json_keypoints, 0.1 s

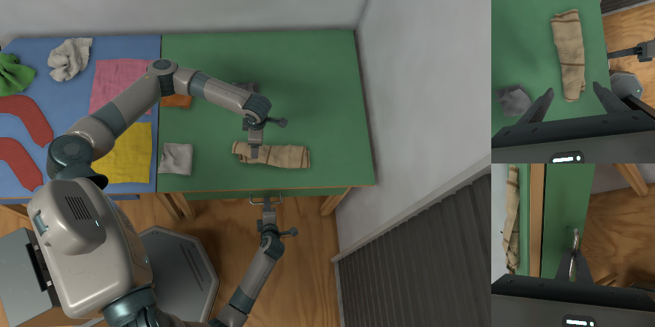R 578 20 727, 35 71 -61, -26 -56 -79, 12. L 612 189 943, 0 -1 -100, -52 -85 0, 100. Base. Camera 297 -313 2357, 16 30 -94, 88 -47 1
{"right": {"points": [536.6, -64.7, 801.0, 582.4, 29.1, 739.7, 574.1, 11.5, 714.7]}, "left": {"points": [611.4, 189.6, 1063.1, 580.6, 137.7, 943.4, 643.0, 239.9, 942.9]}, "base": [0.0, 0.0, 0.000]}

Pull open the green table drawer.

{"right": {"points": [529.0, -79.7, 801.2, 573.9, 12.3, 737.4, 567.0, -2.1, 717.0]}, "left": {"points": [611.0, 188.7, 1063.5, 580.2, 137.0, 943.6, 642.6, 239.2, 943.3]}, "base": [0.0, -0.1, 0.000]}
